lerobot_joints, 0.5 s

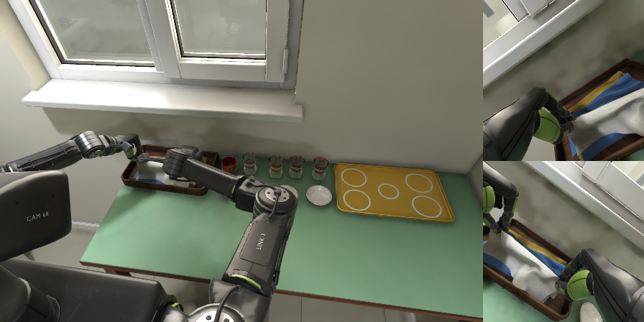R joints 74 13 -85 83 -149 68 -103, 598 42 93, 16 12 -98, 98 5 17, 0, tips 17 38 124, 17 51 126, 5 47 124, -10 43 56, -22 42 51. L joints 73 47 -83 85 50 -44 50, 639 231 89, 16 -13 -98, -98 5 -17, 0, tips 18 -31 124, 25 -45 124, 6 -44 124, -10 -43 56, -22 -42 51. Torso joints 381. Base. Camera -38 -289 819, 68 15 -71, 17 -98 -5
{"right_j1.pos": 73.8, "right_j2.pos": 13.0, "right_j3.pos": -84.7, "right_j4.pos": 83.4, "right_j5.pos": -149.1, "right_j6.pos": 68.0, "right_j7.pos": -102.5, "right_grip.pos": 0, "right_thumb_x.pos": 16.8, "right_thumb_y.pos": 37.8, "right_thumb_z.pos": 124.0, "right_index_x.pos": 16.7, "right_index_y.pos": 51.2, "right_index_z.pos": 125.6, "right_middle_x.pos": 5.5, "right_middle_y.pos": 47.3, "right_middle_z.pos": 123.6, "right_ring_x.pos": -9.8, "right_ring_y.pos": 43.3, "right_ring_z.pos": 56.0, "right_little_x.pos": -21.7, "right_little_y.pos": 41.8, "right_little_z.pos": 51.2, "left_j1.pos": 73.4, "left_j2.pos": 47.2, "left_j3.pos": -82.5, "left_j4.pos": 85.2, "left_j5.pos": 50.5, "left_j6.pos": -44.3, "left_j7.pos": 50.0, "left_grip.pos": 0, "left_thumb_x.pos": 18.0, "left_thumb_y.pos": -31.1, "left_thumb_z.pos": 124.1, "left_index_x.pos": 24.8, "left_index_y.pos": -44.7, "left_index_z.pos": 123.8, "left_middle_x.pos": 5.9, "left_middle_y.pos": -44.3, "left_middle_z.pos": 124.3, "left_ring_x.pos": -9.9, "left_ring_y.pos": -43.1, "left_ring_z.pos": 55.8, "left_little_x.pos": -21.8, "left_little_y.pos": -41.6, "left_little_z.pos": 50.9, "t1.pos": 381.4, "forward.pos": 0.0, "left.pos": 0.0, "turn_left.pos": 0.0}

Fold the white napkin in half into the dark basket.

{"right_j1.pos": 72.9, "right_j2.pos": 11.3, "right_j3.pos": -85.3, "right_j4.pos": 76.6, "right_j5.pos": -149.2, "right_j6.pos": 63.1, "right_j7.pos": -104.5, "right_grip.pos": 0, "right_thumb_x.pos": 18.2, "right_thumb_y.pos": 62.6, "right_thumb_z.pos": 113.1, "right_index_x.pos": 19.5, "right_index_y.pos": 35.5, "right_index_z.pos": 119.4, "right_middle_x.pos": 5.0, "right_middle_y.pos": 38.2, "right_middle_z.pos": 118.3, "right_ring_x.pos": -9.9, "right_ring_y.pos": 43.5, "right_ring_z.pos": 55.6, "right_little_x.pos": -21.3, "right_little_y.pos": 41.8, "right_little_z.pos": 51.2, "left_j1.pos": 73.8, "left_j2.pos": 44.3, "left_j3.pos": -84.8, "left_j4.pos": 79.4, "left_j5.pos": 51.7, "left_j6.pos": -40.9, "left_j7.pos": 48.7, "left_grip.pos": 0, "left_thumb_x.pos": 17.7, "left_thumb_y.pos": -56.2, "left_thumb_z.pos": 114.7, "left_index_x.pos": 19.1, "left_index_y.pos": -35.3, "left_index_z.pos": 119.4, "left_middle_x.pos": 4.3, "left_middle_y.pos": -35.1, "left_middle_z.pos": 118.9, "left_ring_x.pos": -10.0, "left_ring_y.pos": -43.4, "left_ring_z.pos": 55.7, "left_little_x.pos": -21.4, "left_little_y.pos": -41.6, "left_little_z.pos": 50.9, "t1.pos": 381.2, "forward.pos": 0.0, "left.pos": -0.1, "turn_left.pos": 0.0}
